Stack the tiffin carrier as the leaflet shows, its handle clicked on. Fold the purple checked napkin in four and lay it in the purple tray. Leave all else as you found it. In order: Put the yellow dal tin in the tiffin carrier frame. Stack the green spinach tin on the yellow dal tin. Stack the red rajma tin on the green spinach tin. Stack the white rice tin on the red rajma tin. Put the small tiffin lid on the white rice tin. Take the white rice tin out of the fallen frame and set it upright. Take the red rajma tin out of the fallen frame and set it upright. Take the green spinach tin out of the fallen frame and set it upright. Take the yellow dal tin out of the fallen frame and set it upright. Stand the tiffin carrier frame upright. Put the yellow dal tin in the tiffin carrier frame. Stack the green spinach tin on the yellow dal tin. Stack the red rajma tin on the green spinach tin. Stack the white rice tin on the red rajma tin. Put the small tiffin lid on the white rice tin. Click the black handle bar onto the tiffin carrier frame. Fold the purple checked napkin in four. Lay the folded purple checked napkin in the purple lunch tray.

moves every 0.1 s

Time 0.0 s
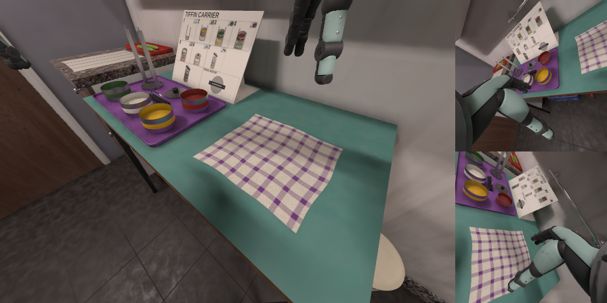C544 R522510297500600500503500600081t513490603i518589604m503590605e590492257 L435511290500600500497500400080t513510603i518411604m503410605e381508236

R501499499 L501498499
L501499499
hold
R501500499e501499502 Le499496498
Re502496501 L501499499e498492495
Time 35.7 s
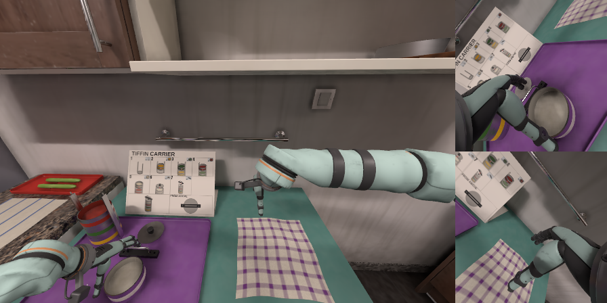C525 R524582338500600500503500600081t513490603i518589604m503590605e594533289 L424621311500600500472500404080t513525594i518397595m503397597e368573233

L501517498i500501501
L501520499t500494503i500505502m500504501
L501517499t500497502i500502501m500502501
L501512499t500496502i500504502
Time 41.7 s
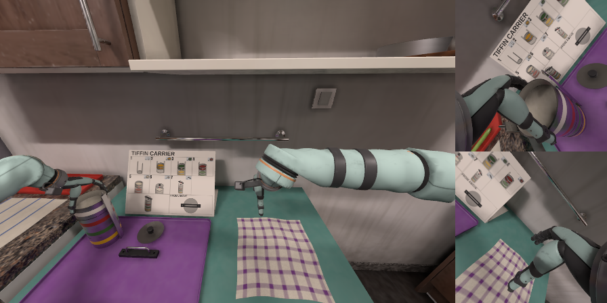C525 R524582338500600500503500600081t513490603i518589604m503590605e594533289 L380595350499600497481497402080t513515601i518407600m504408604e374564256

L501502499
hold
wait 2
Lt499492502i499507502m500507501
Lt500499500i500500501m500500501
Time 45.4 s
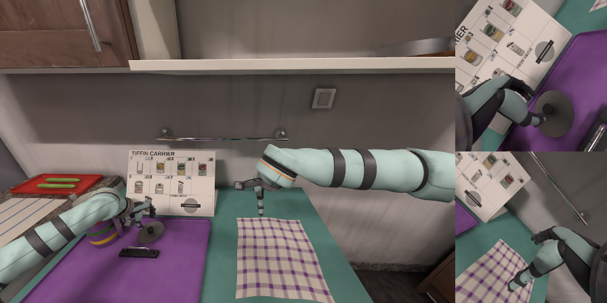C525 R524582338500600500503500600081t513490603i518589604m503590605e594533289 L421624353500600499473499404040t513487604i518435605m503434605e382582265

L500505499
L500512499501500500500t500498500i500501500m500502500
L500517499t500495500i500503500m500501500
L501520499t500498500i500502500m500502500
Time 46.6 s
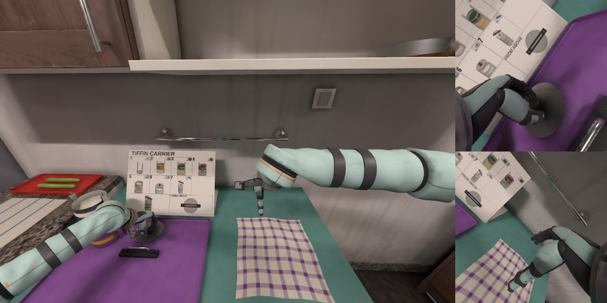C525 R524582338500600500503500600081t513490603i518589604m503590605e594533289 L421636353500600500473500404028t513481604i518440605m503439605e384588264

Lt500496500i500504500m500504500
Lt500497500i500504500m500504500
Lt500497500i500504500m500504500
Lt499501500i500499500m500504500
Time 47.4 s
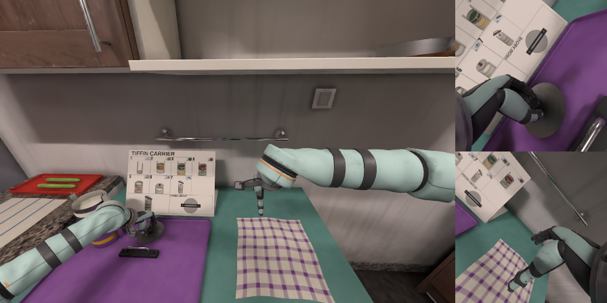C525 R524582338500600500503500600081t513490603i518589604m503590605e594533289 L421636353500600500473500404021t512479604i518442605m503448605e384588264

Lm500505500
Lt500499500m500499500
Lt501492498i500503499m500501499
Lt501489498i500505499m500501499
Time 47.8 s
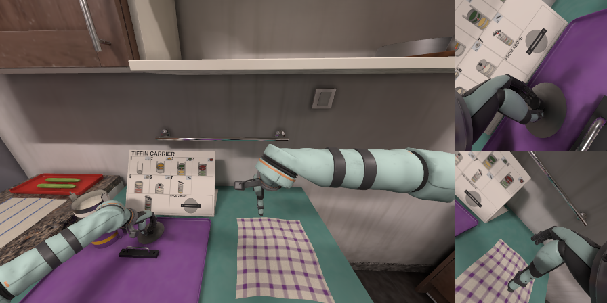C525 R524582338500600500503500600081t513490603i518589604m503590605e594533289 L421636353500600500473500404019t513478604i518443605m503450605e384588264

Li500505499
Lt500491498i500507499m500503499
Lt500490497i499509498m500504498
Lt501489497
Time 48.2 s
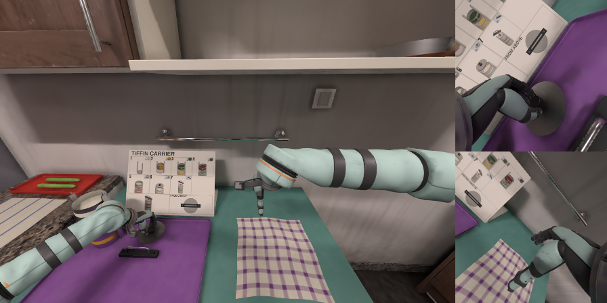C525 R524582338500600500503500600081t513490603i518589604m503590605e594533289 L421636353500600500473500404014t513475604i518444605m503451604e384588264

Lt501487496i499510497m500504498
Lm500504499
L500497499i500511497
L500491499t502486496
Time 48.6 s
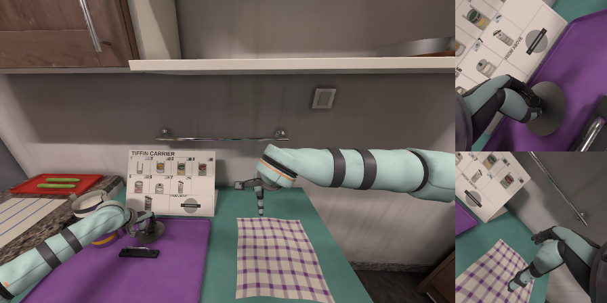C525 R524582338500600500503500600081t513490603i518589604m503590605e594533289 L421636353500600500473500404013t513475604i518444605m503453604e384588264

L500483497i500512497m501503499e499496501
L496472492t502485495
L491463487500499500500t502484495i499514496m501503499
L488457483t502482494i498515495m500504499
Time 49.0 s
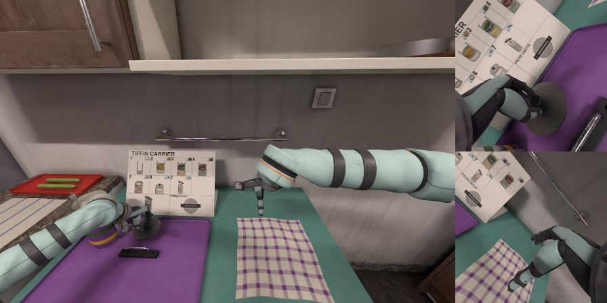C525 R524582338500600500503500600081t513490603i518589604m503590605e594533289 L419625351500600500473500404013t513474604i519444605m504453604e380583261

L486455479500499500500
L484455478499498500500t502481494
L484454478499498500500
L484454478
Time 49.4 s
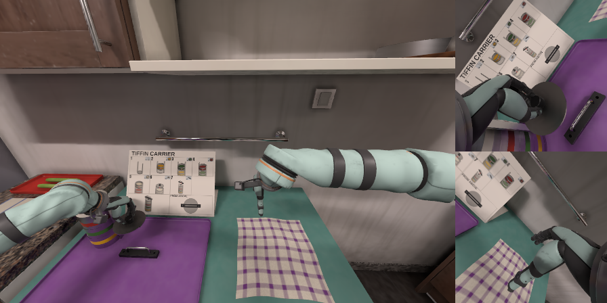C525 R524582338500600500503500600081t513490603i518589604m503590605e594533289 L412606342500600500476500403012t513474604i517444605m503454605e373567253

L484454479500498500500
L481455480
L477458481499498500500e497463478
L468467487499498500500e499470479
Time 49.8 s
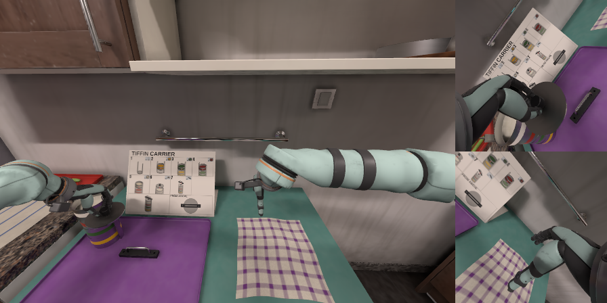C525 R524582338500600500503500600081t513490603i518589604m503590605e594533289 L403587333499600500478500402012t513474604i517444605m503454605e370549243

L459479494500498500500
L456492501
L459501506500499500500
L470504505
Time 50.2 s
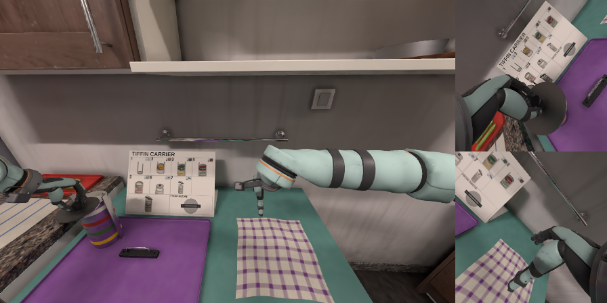C525 R524582338500600500503500600081t513490603i518589604m503590605e594533290 L385583334500600500480500402012t513474604i517444605m503454605e369546239

L483502503
L493500500500499501500
hold
hold
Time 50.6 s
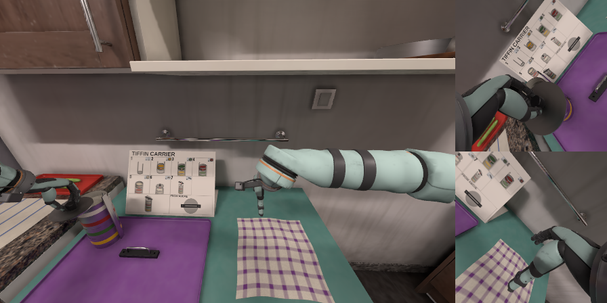C525 R524582338500600500503500600081t513490603i518589604m503590605e594533289 L380585335500600500481500402012t513474604i517444605m503454605e369548239

hold
L500498498
hold
L501498502
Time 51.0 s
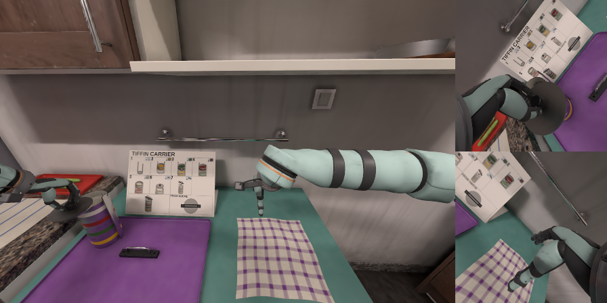C525 R524582338500600500503500600081t513490603i518589604m503590605e594533289 L380585335500600500481500402012t513474604i517444605m503454605e369548239

L501498508
L501498516500500501500
L501499523
L501500526501500501500
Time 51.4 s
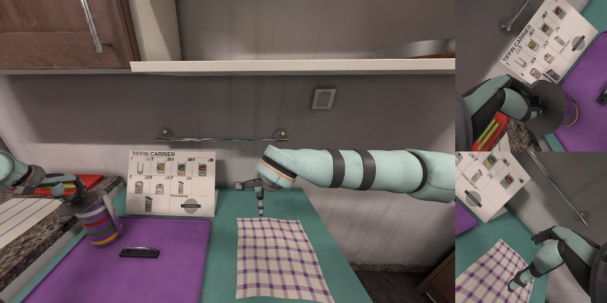C525 R524582338500600500503500600081t513490603i518589604m503590605e594533289 L379585342499600500481500402012t513474604i517444605m503454605e370555248

L501501524
L502503517501500501500
L502507506
L501507500i500516495
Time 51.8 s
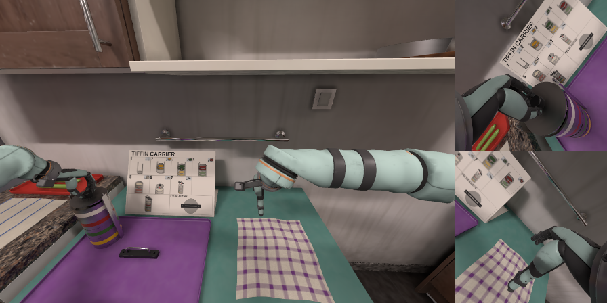C525 R524582338500600500503500600081t513490603i518589604m503590605e594533289 L379587350499600500481500402012t513474604i517444605m503454605e373560256

L500505498
L501503498
hold
hold
L501499499t501486495i499512496m500502499
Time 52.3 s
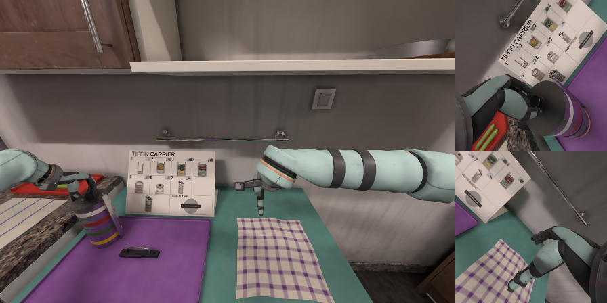C525 R524582338500600500503500600081t513490603i518589604m503590605e594533289 L379589350499600501481501402012t512474604i518444605m503454605e373561256

Lt500495499i500504499m500501500
L501498499t500501500i500499500m500499500
L501496499t500501500i500499500m500498500
L501492498t500501500i500498500m500498500
L502486497t500499500i500501500m500499500
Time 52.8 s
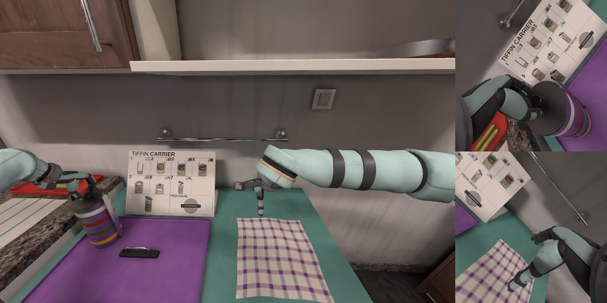C525 R524582338500600500503500600081t513490603i518589604m503590605e594533289 L379588350498600501481500402016t512476605i518442606m503452605e373561256

L508480490t500502500i500497500m500497500
L515479480i500498500m500496500
L522486470t500508500i500492500m500486500
L528496464t500502500i500499500m501491500
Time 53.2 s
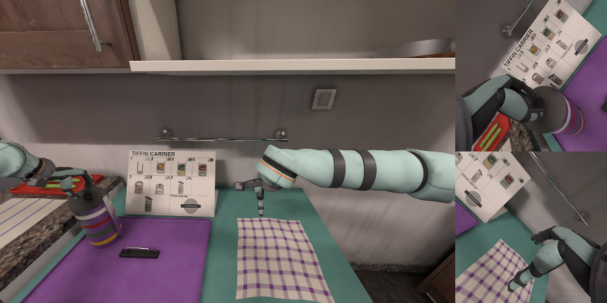C525 R524582338500600500503500600081t513490603i518589604m503590605e594533289 L385581343498600501481501402023t512478605i518439606m502445605e371553248

L532509466499500500500t501506500i499495500m501487499
L534520473499499500500t501506500i499495500m502488499
L532528483499497499500i500496500m502489499
L529534491499495498500t500504500i500499500m500498500
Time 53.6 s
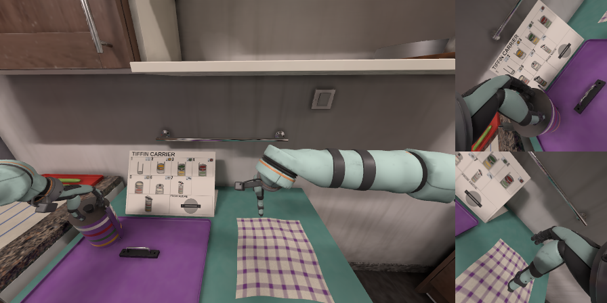C525 R524582339500600500503500600081t513490603i518589604m503590605e594533290 L399590332497600500484500401041t513485605i518433606m504430604e370545240

L527538496500495498500i500501500m499504501
L525547499499496499500m499503504
L520558503496495500500m499497505
L493503506499500499500t500499500m499495507
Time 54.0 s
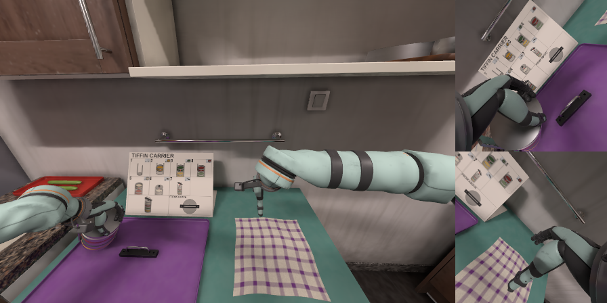C524 R523582340499600500503500600081t513490603i518589604m503590605e590534293 L410604333498600502491502400035t513487605i518437605m505440602e366559248

Lm497494505
Li500501500m499499501
hold
Lm500501499
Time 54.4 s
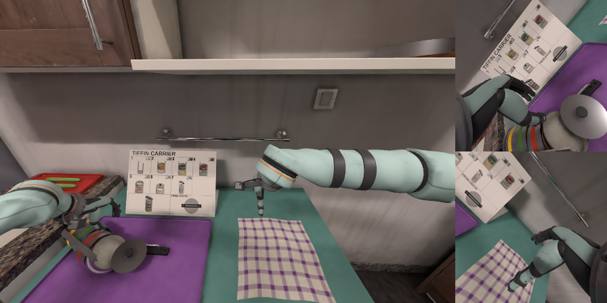C525 R524582338500600500503500600081t513490603i518589604m503590605e595533289 L410598331500600504488504401037t513486605i518435606m503435606e370551242

hold
hold
hold
hold
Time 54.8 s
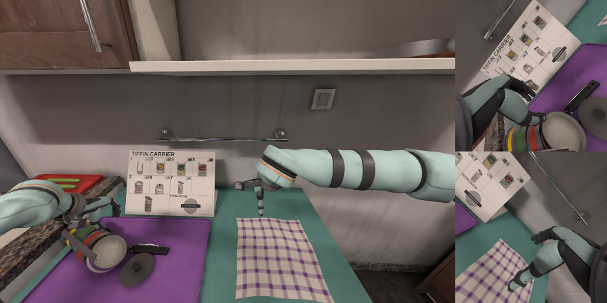C525 R524582338500600500503500600081t513490603i518589604m503590605e594533289 L409598332500600504488504401037t513486605i518436606m503436606e369551242

hold
L503498497501499503500t500501500i500499500m500499500
L505500496501498506500t500507500i500493500m500493500
L507503496501497509500t500512500i500488500m500488500
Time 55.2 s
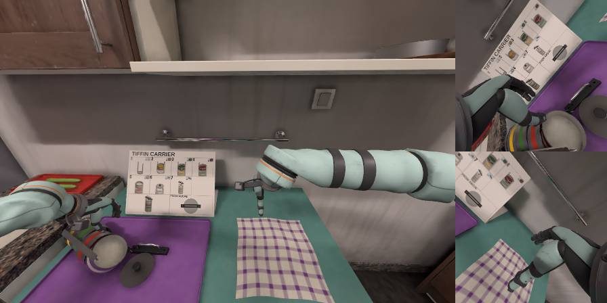C525 R524582338500600500503500600081t513490603i518589604m503590605e594533290 L410598331495600504490504401040t513487605i518434606m503434606e369552243

L509506496501496513500t500517500i500484500m500484500
L511506495501496515500t500518499i500484499m500482499
L513506494502495516500t500518496i500483496m500482497
L513506494502494517500t500518493i500483493m500482494
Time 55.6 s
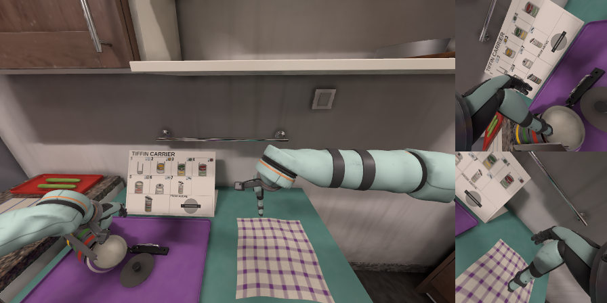C525 R524582338500600500503500600081t513490603i518589604m503590605e594533289 L413602329474596505496504400080t513508604i518414605m503414605e371559250

L513506494502495517500t498516492i500483491m500483492
L512507494502495518500t498512493i500488493
L511507495502494518500
L512507495502494517500t501503498
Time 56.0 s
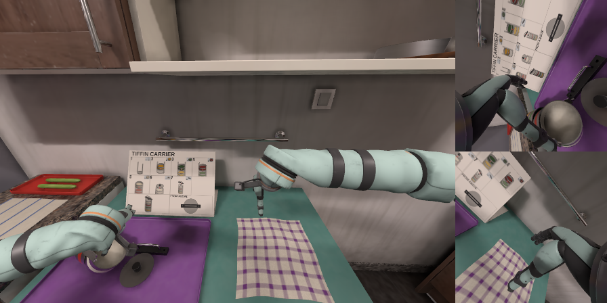C525 R524582338500600500503500600081t513490603i518589604m503590605e594533289 L418605327449586505503507400080t511524596i518398596m503397597e377569263

L512507494502495517500
L510506494501495517500
L508506496501495516500e521512522
L501509497502497512500e512504513
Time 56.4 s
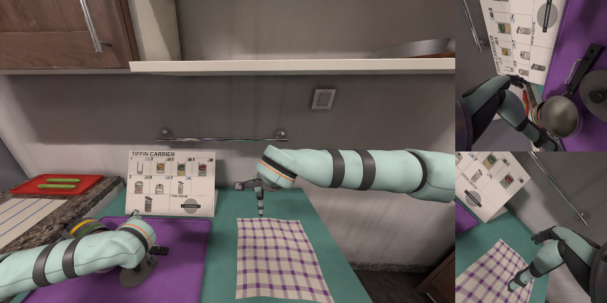C525 R524582338500600500503500600081t513490603i518589604m503590605e594533289 L421608326429571501509510401080t512525595i518397596m503397597e385576273

L492513497501498507500e501502500
L484516498e494502492
L481515499
L484513499
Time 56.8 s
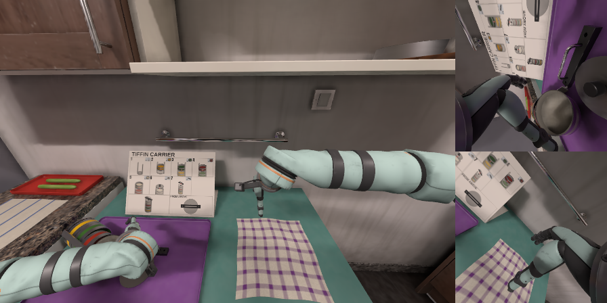C525 R524582338500600500503500600081t513490603i518589604m503590605e594533289 L415616325425566500510512401080t512525595i518397596m503397597e384576271

L488509499
L494504499
hold
hold
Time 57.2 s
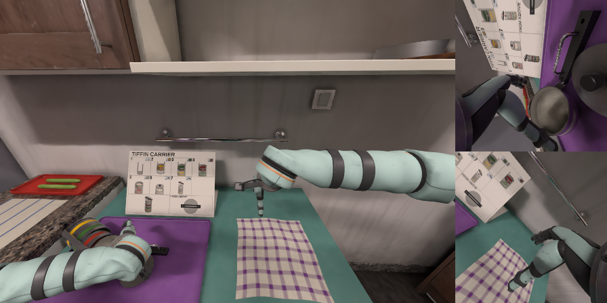C525 R524582338500600500503500600081t513490603i518589604m503590605e594533289 L412619326425566500510512401080t512525595i518397596m503397597e382575269

hold
hold
L498502499
L494506499501501501500
L491508499
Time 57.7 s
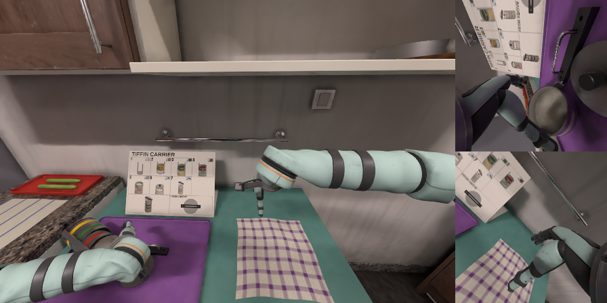C525 R524582338500600500503500600081t513490603i518589604m503590605e594533289 L410620326425566501509512401080t512525595i518397596m503397597e381575268

L489510499t500497502i500503502m500502502
L488510499t500495502i500504502m500503501
L490508500t500498501i500503502m500503502
L492506500t500498501i500502501
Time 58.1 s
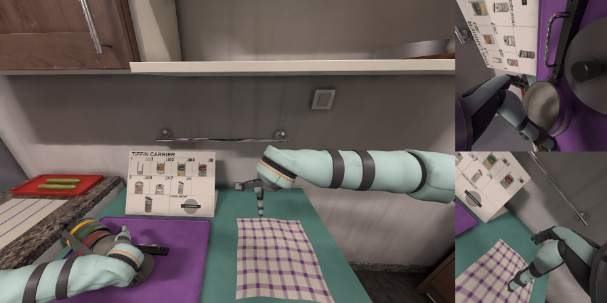C525 R524582338500600500503500600081t513490603i518589604m503590605e594533289 L405625326425566502509512401080t512521597i518400597m503399598e380575265

L493504499t500491504i500507503m500504501
L496502498t500499500i500501500m500501500
Lt501493503i500505503m500503501
Lt502505498i500496499m500498500
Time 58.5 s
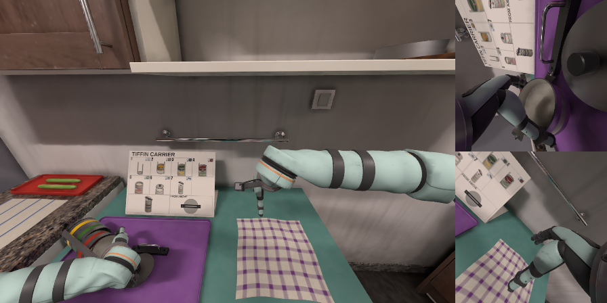C525 R524582338500600500503500600081t513490603i518589604m503590605e594533289 L403627326425566502509513401080t513516599i518403599m503402600e379574264

Lt500502500i500497499m500501502
Lt500504498m500503503
Lt499502499m500505503
Lm500506503
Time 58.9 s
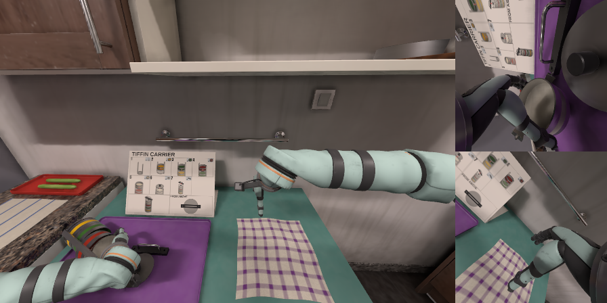C525 R524582338500600500503500600081t513490603i518589604m503590605e594533289 L403627326425566502509512401080t513520598i518400598m503404602e379574264

Lm500506503
L501498499t500496502i500504502m500502500
Lt500486505i500510504m501505500
Lt501477507i500516506m501508501
Lt501477505i500515504m501509501
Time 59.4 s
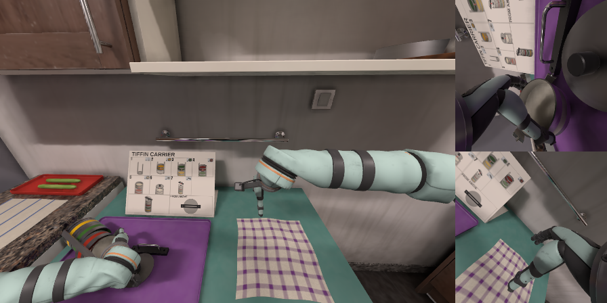C525 R524582338500600500503500600081t513490603i518589604m503590605e594533289 L403627326425566502509512401080t513514600i518406601m503407603e379574264

Lt501478505i499514504m500511502
Lt501478504i499515504m500512502
hold
Lm501511502
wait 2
L504497501499499502500
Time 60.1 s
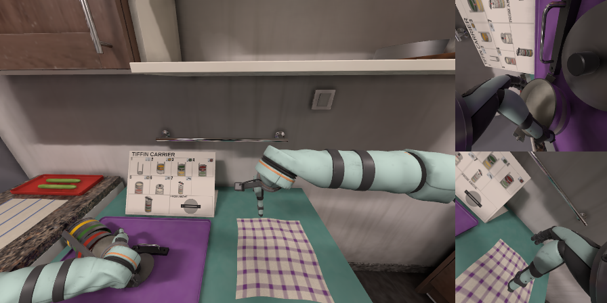C525 R524582338500600500503500600081t513490603i518589604m503590605e594533290 L404627326424565501509512401080t513513601i518406600m503407603e379574264

L507495502498498503500
L508492502498498504500
L510490502499498504500t498480504m501512502
L511490501499498504500
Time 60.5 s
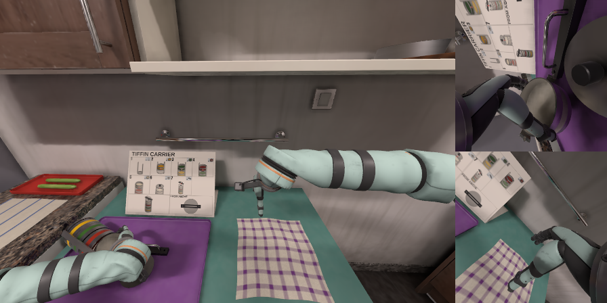C525 R524582338500600500503500600081t513490603i518589604m503590605e594533289 L407624327421561496512509401080t515513601i518406600m503407604e382578268

L512489501498498505500e511507512
L512489502498498504500t496479503
L511489503499498503500
L513485504
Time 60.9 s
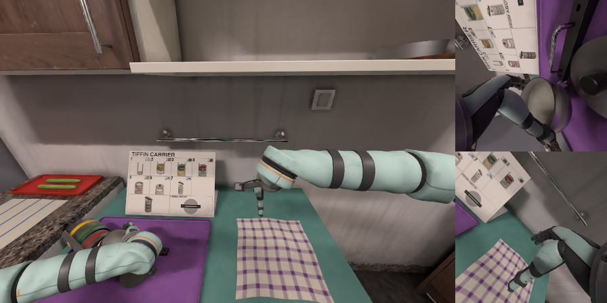C525 R524582338500600500503500600081t513490603i518589604m503590605e594533289 L411620328418557493514508401080t514513602i518405600m504407604e386581272

L516481506
L518480507e513499515
L518481506e512476523
L514483505t496482503i500517505m500514502e510467522
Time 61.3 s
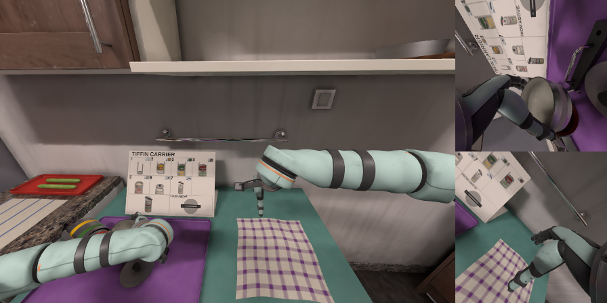C525 R524582338500600500503500600081t513490603i518589604m503590605e594533289 L418612332418557493514508401080t514512602i518404600m504406604e391577279

L510485503e509475515
L506491500e506489508
L503496499e503497504
Le502501502
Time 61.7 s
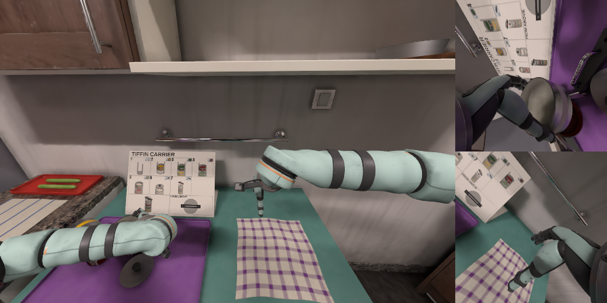C525 R524582338500600500503500600081t513490603i518589604m503590605e594533289 L420610333418557493514508401080t513514602i519406600m504407604e393570283

hold
hold
L505498495499501498500
L511498492499503496500e501496502
L518498489499505492500e502490503
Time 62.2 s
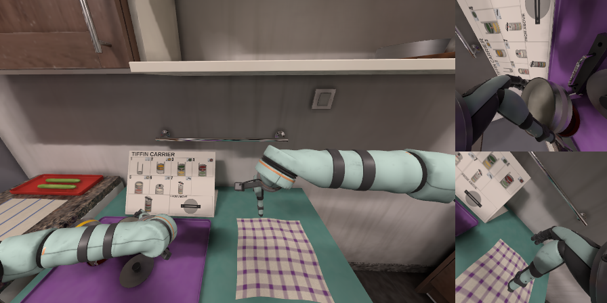C525 R524582338500600500503500600081t513490603i518589604m503590605e594533289 L422610332420560494512506401080t513514602i519406601m504407604e393569283

L525499485498506489500e502487504
L530499482497507486500t499481503i498516504e502486504
L532501481496508485500e501491503
L531502482497509485500
